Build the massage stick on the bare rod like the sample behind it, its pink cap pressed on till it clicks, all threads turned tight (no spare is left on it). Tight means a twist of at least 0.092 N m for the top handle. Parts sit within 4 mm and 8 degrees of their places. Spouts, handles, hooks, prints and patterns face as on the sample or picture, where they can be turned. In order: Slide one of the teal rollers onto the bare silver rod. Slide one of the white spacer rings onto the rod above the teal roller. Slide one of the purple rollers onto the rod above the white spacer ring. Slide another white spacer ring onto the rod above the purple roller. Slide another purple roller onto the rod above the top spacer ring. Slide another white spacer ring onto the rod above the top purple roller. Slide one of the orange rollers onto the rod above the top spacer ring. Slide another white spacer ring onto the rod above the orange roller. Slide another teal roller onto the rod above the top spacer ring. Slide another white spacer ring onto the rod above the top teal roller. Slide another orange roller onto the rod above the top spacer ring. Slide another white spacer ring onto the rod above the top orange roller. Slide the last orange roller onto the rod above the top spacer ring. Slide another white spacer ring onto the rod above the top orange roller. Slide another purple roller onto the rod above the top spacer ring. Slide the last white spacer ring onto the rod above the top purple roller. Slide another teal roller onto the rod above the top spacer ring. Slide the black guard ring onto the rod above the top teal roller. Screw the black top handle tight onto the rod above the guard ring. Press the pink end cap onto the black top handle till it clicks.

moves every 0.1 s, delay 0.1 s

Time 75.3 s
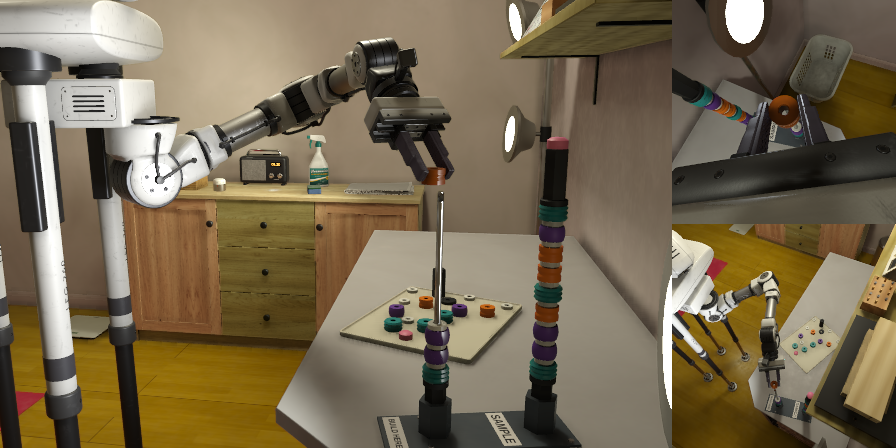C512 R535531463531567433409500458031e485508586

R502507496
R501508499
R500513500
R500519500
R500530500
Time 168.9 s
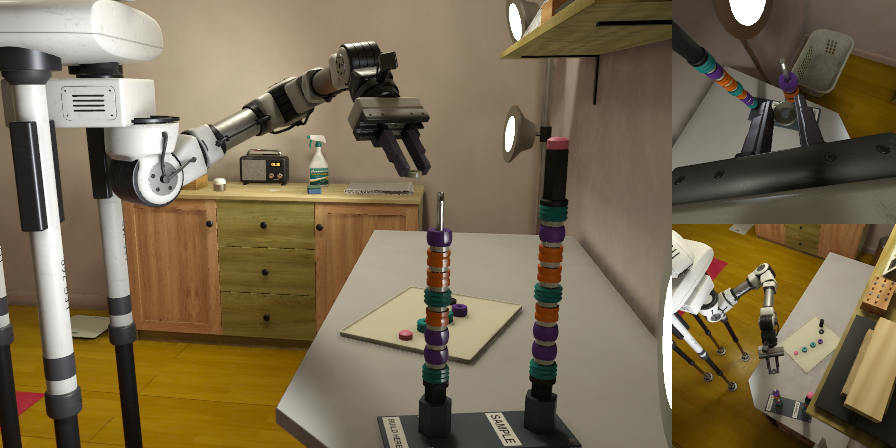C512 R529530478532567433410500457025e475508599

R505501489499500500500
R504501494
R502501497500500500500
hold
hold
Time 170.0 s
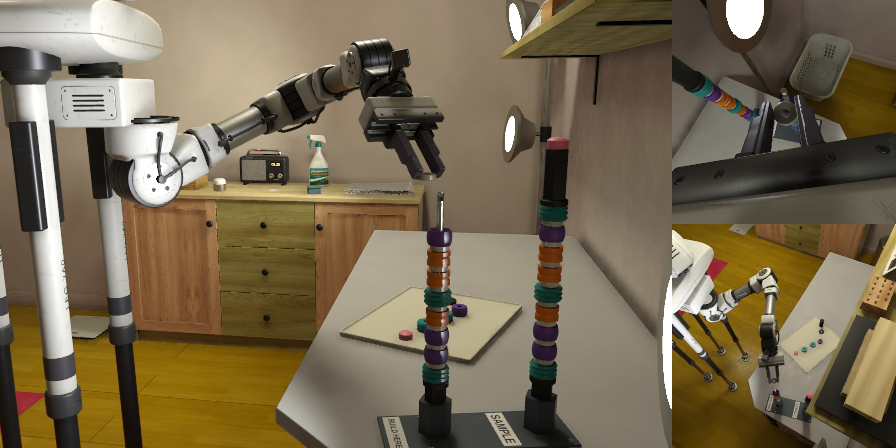C512 R533530469531567433409500458025e481507592

R509504481e516512483
R505507488e511512490
R502507495e505508497
R501508499
R500511500
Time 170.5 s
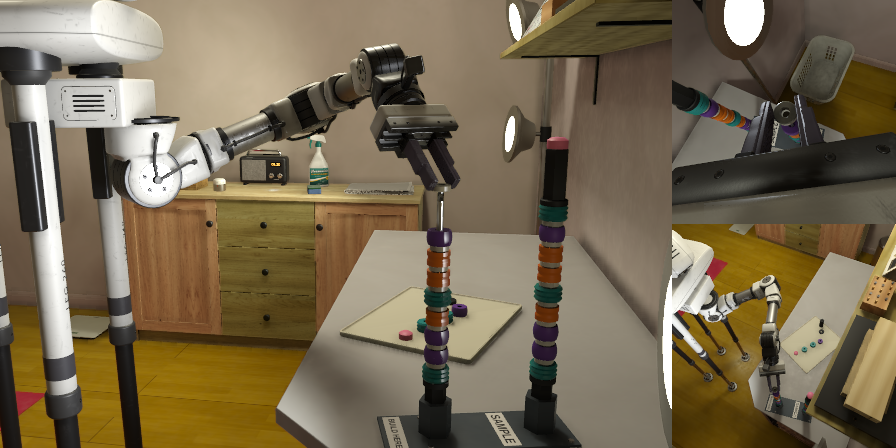C512 R536533461531567432409500458025e487511585

R500514500
R500519500
R500523500
R500520500
R499514500
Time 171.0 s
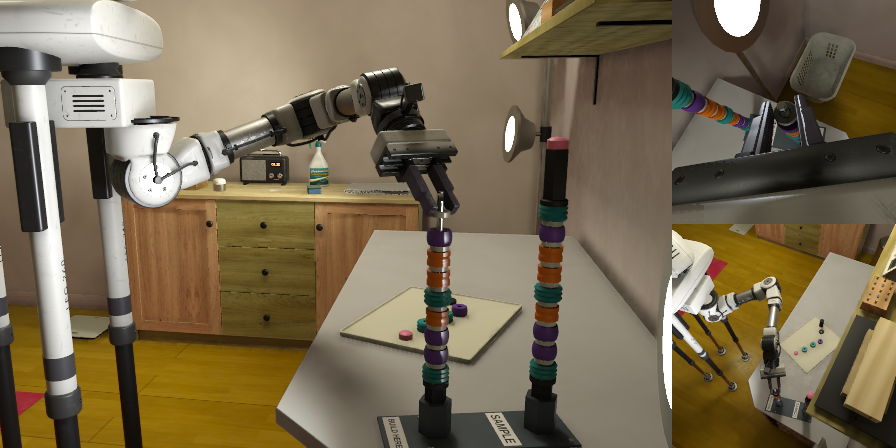C512 R536543461531567432409500458025e488514586

R500508501
R500504501500500500518
R500502500
hold
hold
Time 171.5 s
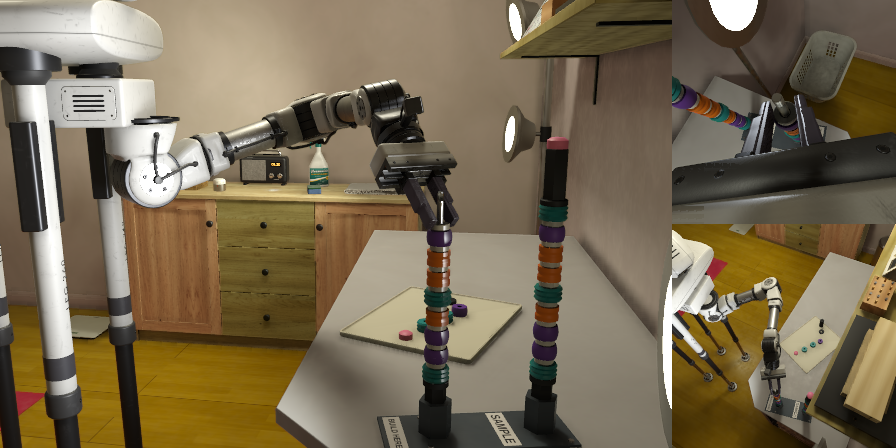C512 R536546461531567432409500458025e488516587

hold
hold
hold
hold
R497499506
R494497514
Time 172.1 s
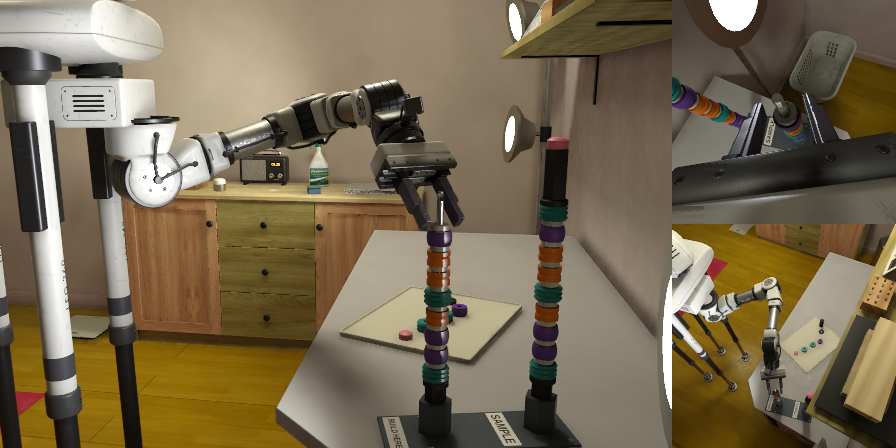C512 R536546462531567432409500458043e488516587

R489496526
R486496537500499500503
R491502544500494500500
R498511546500487500500
R508522549500480500500
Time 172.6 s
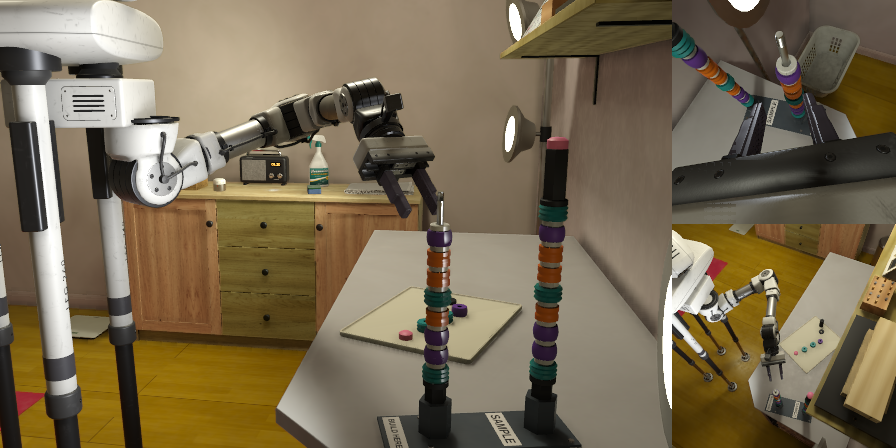C512 R531546480536567434412500452043e478517600

R516529553500474500500
R519534557501471501500e475498520
R519535558501470501500
R519535559500470500500
R519535559500471500500
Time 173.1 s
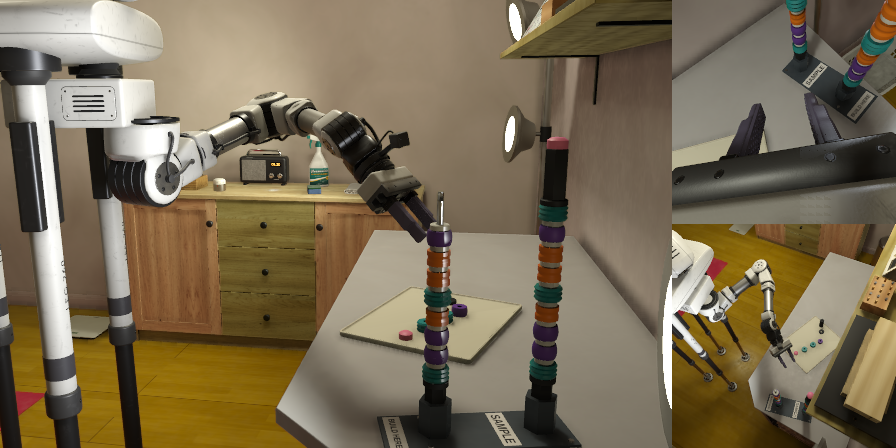C512 R540562509562567460446500416046e464516613

R518536558500476500500
R517536558501481500500e486522513
R516535557501486500500e481520515
R516535556500491500500e479520514
R516535556500493500500
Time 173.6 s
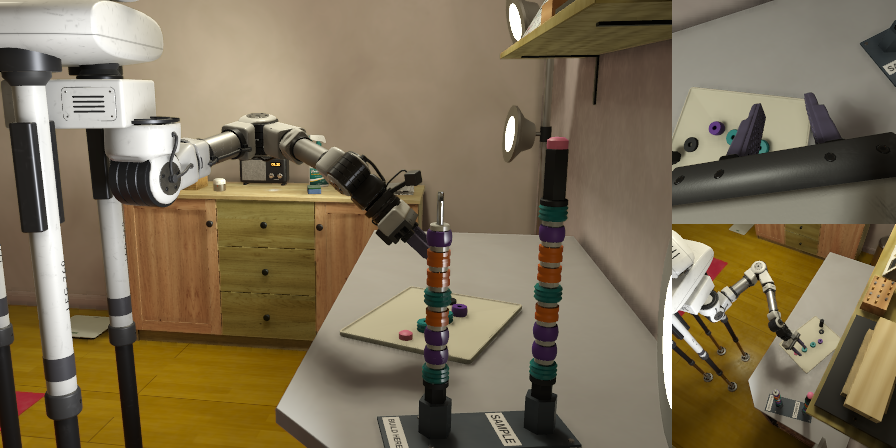C512 R550584543573567486481500402046e453529623

R516535555500493500500
R515535553500492500500e486522507
R513535548500492500500e488521506
R510534536501495500500
R506533523501497500500
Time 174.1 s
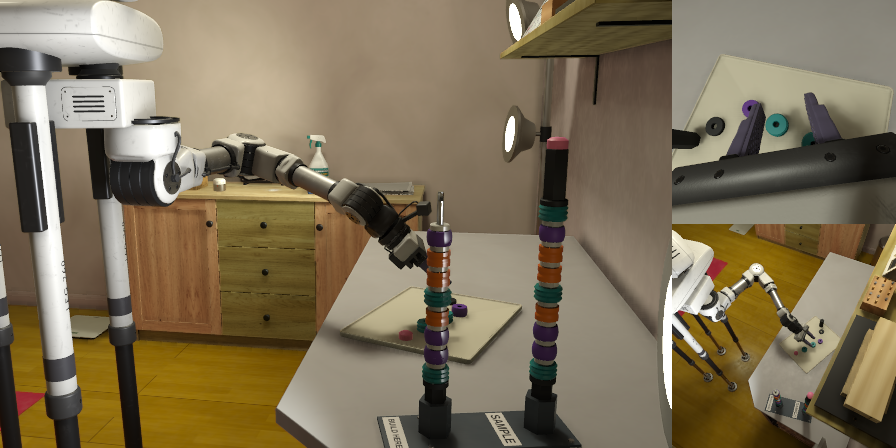C512 R558601568574567495493499400046e446539627

R503526512
R501518505
R500512501e501507499
R500507500e502502499
R500503499
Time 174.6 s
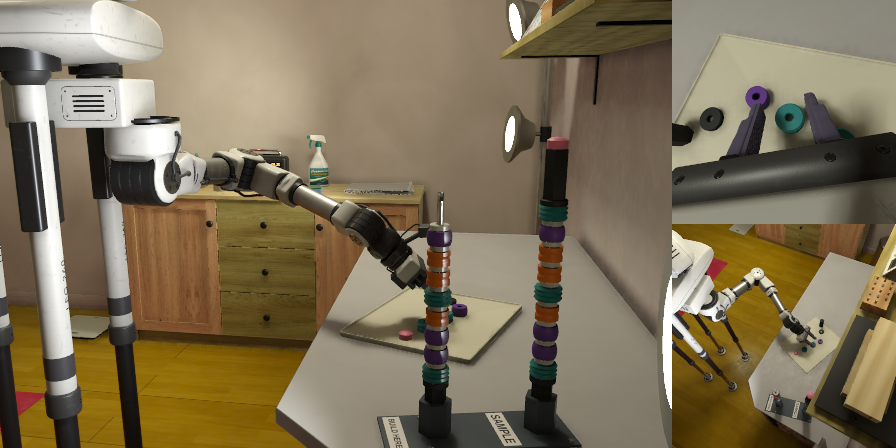C512 R559612573574567496495500400046e445548627

hold
R500500500
hold
R500501500
R500504500
R500509500
R500513499
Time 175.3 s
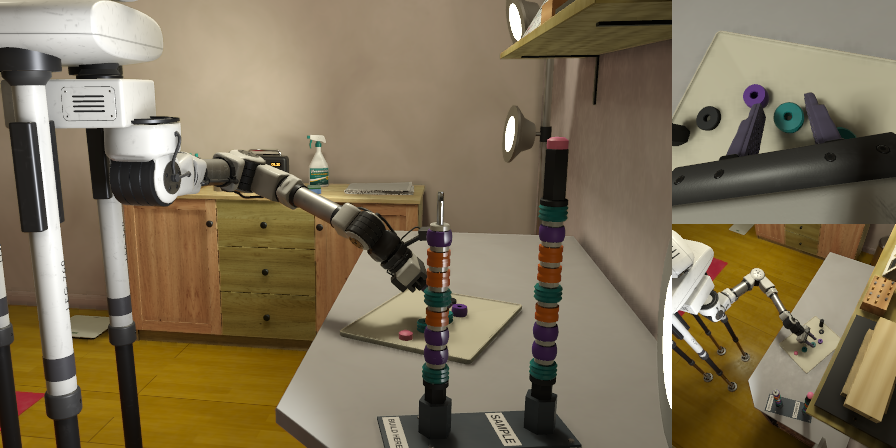C512 R559613573574567496495500400046e445549627

R500515499
R500513500
R500510501
R500506501
R500503500500500500460
